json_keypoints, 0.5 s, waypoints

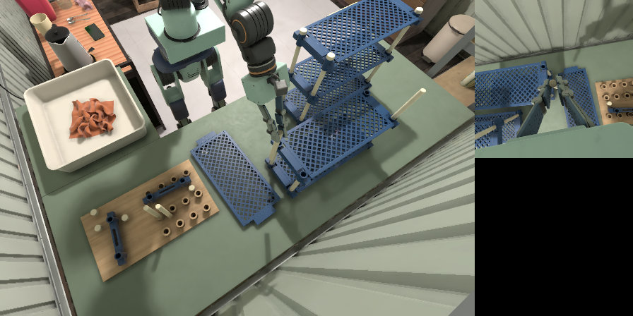R 670 -5 1173, 50 6 -87, 12 -99 0, 15. Base. Camera 887 -286 1738, -34 23 -91, 53 84 1
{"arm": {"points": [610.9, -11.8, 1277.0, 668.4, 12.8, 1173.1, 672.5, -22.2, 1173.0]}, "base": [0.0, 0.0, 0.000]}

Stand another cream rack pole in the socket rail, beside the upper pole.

{"arm": {"points": [604.7, 181.0, 1302.1, 662.5, 199.9, 1198.1, 665.2, 180.1, 1198.0]}}
